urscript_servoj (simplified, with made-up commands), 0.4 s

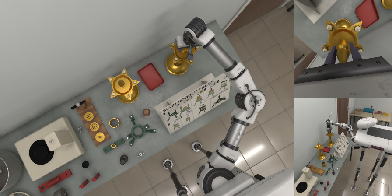R joints 59 100 -81 74 -83 101 -143, 800 -221 1069, 1 -1 -100, 36 93 -1, 41. Torso joints 666. Base. Camera 590 113 2056, 9 -5 -99, -50 -87 0
servoj([1.0324, 1.7538, -1.4164, 1.2905, -1.4447, 1.7650, -2.4913])
rq_move(161)
set_torso([0.666])
set_base([0.000, 0.000, 0.0000])

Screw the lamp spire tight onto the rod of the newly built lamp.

servoj([1.0323, 1.7501, -1.4124, 1.2907, -1.4480, 1.7667, -2.6348])
